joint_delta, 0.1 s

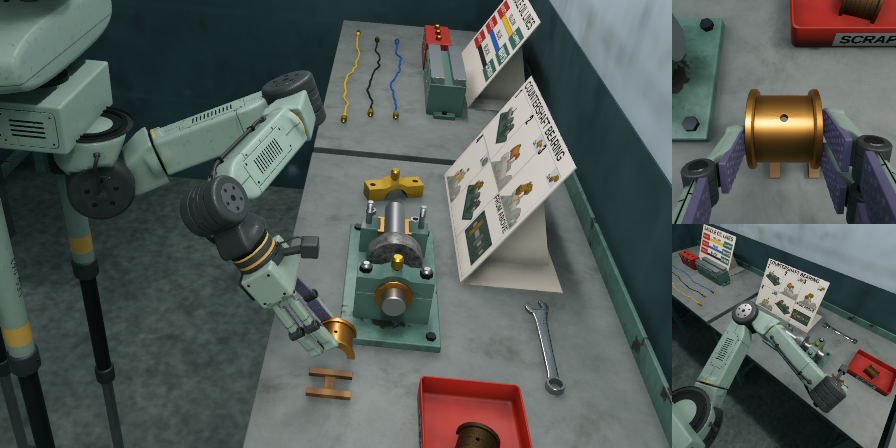R joints -25 109 78 128 -75 -97 77, 641 -244 965, 62 0 -78, 0 -100 0, 52. Torso joints 618. Base. Camera 683 -1016 1651, -3 84 -55, 99 8 6

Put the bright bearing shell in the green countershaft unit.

R432512419493453485570490 B500500500
